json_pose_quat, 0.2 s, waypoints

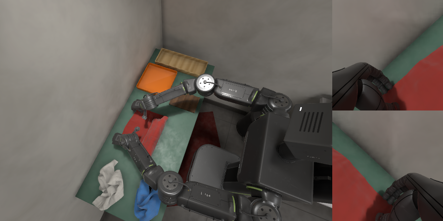R 698 -96 826, 0 0 -100, 100 0 0, 25, tips 13 20 104, 18 58 106, 4 58 105, -10 59 102, -24 60 92. L 708 103 826, 1 0 -100, -100 0 -1, 26, tips 13 -20 104, 18 -58 105, 3 -59 106, -11 -58 102, -23 -61 92. Base. Camera 383 213 1783, 15 -36 -92, -93 -36 -1
{"right": {"position": [0.698, -0.096, 0.826], "rotation": [0.002, -0.708, -0.706, 0.002], "gripper": 0.025, "thumb": [0.013, 0.020, 0.104], "index": [0.018, 0.058, 0.106], "middle": [0.004, 0.058, 0.105], "ring": [-0.010, 0.059, 0.102], "little": [-0.024, 0.060, 0.092]}, "left": {"position": [0.708, 0.103, 0.826], "rotation": [0.003, -0.707, 0.707, -0.001], "gripper": 0.026, "thumb": [0.013, -0.020, 0.104], "index": [0.018, -0.058, 0.105], "middle": [0.003, -0.059, 0.106], "ring": [-0.011, -0.058, 0.102], "little": [-0.023, -0.061, 0.092]}, "base": [0.000, 0.000, 0.000]}

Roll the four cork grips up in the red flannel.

{"right": {"position": [0.699, -0.096, 0.821], "index": [0.018, 0.058, 0.105]}, "left": {"position": [0.709, 0.103, 0.821], "rotation": [0.001, -0.707, 0.707, -0.001], "index": [0.018, -0.059, 0.105]}}
